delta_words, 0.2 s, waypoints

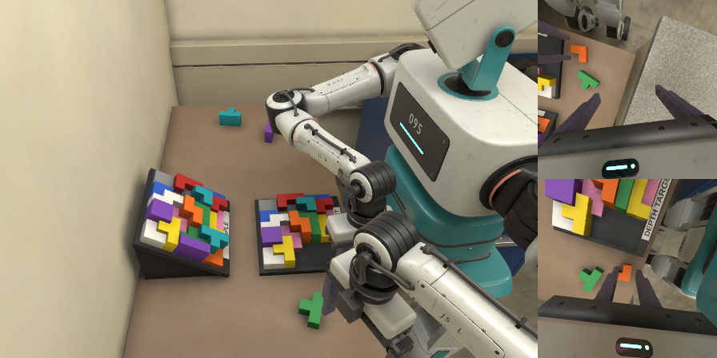R 182 718 503, 0 100 0, 97 0 23, 39. L 146 640 308, 0 100 0, 50 0 -87, 128. Base. Camera 778, 1 67 74, 100 -1 0

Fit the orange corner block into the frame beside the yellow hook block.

R down 21 L right 0 B500500500
